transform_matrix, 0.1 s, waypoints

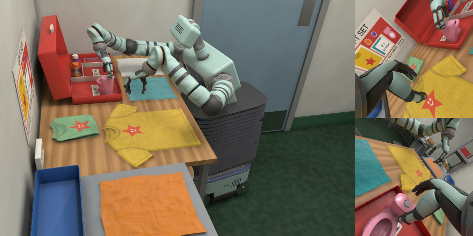R 661 -80 911, 0 -1 -100, -8 100 -1, 64, tips 13 1 105, 18 78 106, 3 78 106. L 618 208 953, 0 0 -100, -90 43 0, 45, tips 13 -11 105, 18 -68 105, 4 -69 105. Base. Camera 1082 1424 1671, -41 -73 -55, -89 44 7
right matrix: -0.997 -0.079 -0.001 0.661 -0.079 0.997 -0.009 -0.080 0.002 -0.008 -1.000 0.911; gripper: 0.064; thumb: 0.013 0.001 0.105; index: 0.018 0.078 0.106; middle: 0.003 0.078 0.106
left matrix: -0.431 -0.902 -0.004 0.618 -0.902 0.431 -0.002 0.208 0.003 0.003 -1.000 0.953; gripper: 0.045; thumb: 0.013 -0.011 0.105; index: 0.018 -0.068 0.105; middle: 0.004 -0.069 0.105
base: 0.000 0.000 0.000

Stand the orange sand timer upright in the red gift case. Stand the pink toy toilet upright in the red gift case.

right matrix: -0.998 -0.070 -0.001 0.661 -0.070 0.998 -0.007 -0.082 0.001 -0.007 -1.000 0.910; index: 0.018 0.077 0.105
left matrix: -0.432 -0.902 -0.004 0.619 -0.902 0.432 -0.001 0.206 0.003 0.003 -1.000 0.953; thumb: 0.013 -0.010 0.104
